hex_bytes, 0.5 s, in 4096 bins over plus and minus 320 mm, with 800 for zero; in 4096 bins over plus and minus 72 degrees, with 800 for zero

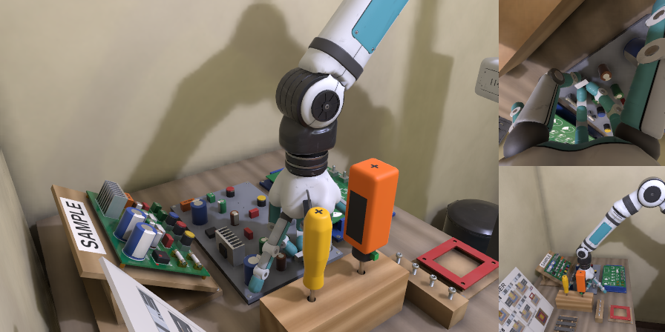R 74 403 491, 0 100 0, -53 0 85, 16, tips 0 -16 147, 112 -37 129, 9 13 146, -9 13 147, -112 -37 129. Base. Camera 420, -1 45 89, 100 3 0

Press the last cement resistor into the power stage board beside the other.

800800800800800800FFF8008307EC7F580880D7E27D67EB81F7DC7ED80B80880D800800800
